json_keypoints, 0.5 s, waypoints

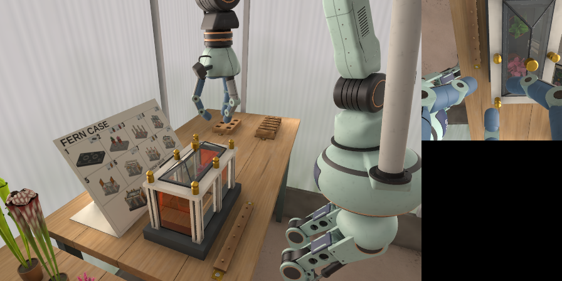R 300 368 321, 0 -2 -100, 85 -53 1, 38, tips 0 -27 147, 23 13 146, -23 14 146. Base. Camera 99 879 504, 37 -83 -42, -92 -40 -2
{"arm": {"points": [300.6, 370.6, 440.9, 275.7, 383.9, 320.7, 324.6, 353.0, 321.1], "thumb": [0.0, -27.0, 146.9], "index": [23.3, 13.0, 146.1], "middle": [-23.4, 13.5, 146.1]}, "base": [0.0, 0.0, 0.000]}

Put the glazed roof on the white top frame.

{"done": true}
